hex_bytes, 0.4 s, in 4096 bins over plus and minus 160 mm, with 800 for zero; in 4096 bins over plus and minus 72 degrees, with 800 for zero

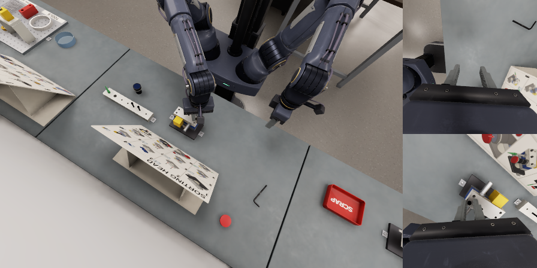R 39 680 360, 0 100 0, -99 0 -15, 16. L 319 592 318, 0 100 0, -50 0 -86, 48. Base. Camera 1648, 8 92 39, 100 -9 0

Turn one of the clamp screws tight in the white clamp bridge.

7FE7FF7FC7FE8007F1FFF80080080080080080091B800800800
